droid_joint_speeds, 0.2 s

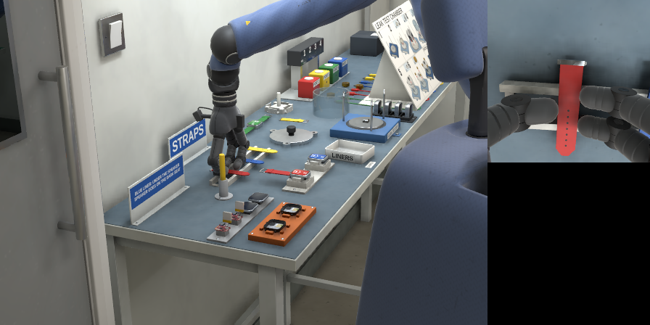R joints 128 10 -136 87 -54 39 -135, 861 -41 16, 0 0 -100, 50 -87 0, 18, tips 0 -21 159, 15 19 160, -15 20 160. Torso joints 445. Base. Camera -744 993 768, 77 -52 -36, -57 -82 -3

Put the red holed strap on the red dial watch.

[0.00, 0.00, 0.00, 0.00, 0.00, 0.00, 0.00, 0.93, 0.000, 0.009, 0.000, 0.000, -0.010, 0.000, 0.000, -0.013, 0.000, 0.000, 0.000, 0.000, 0.00]
